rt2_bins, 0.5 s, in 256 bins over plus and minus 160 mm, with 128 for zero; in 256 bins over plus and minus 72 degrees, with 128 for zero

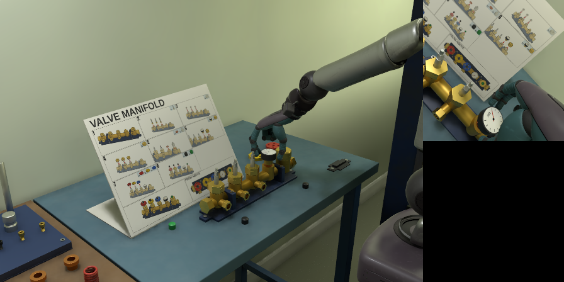R 501 20 103, 0 -1 -100, 97 25 -1, 52, tips 15 13 124, 24 80 125, 6 81 125, -10 40 66, -22 39 60. Base. Camera -217 966 632, 65 -65 -38, -71 -70 -1

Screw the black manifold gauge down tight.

0 128 128 128 129 128 212 118 128 128 128 128 128 128 128 128 128 128 128 128 128 128 128 128 128 128
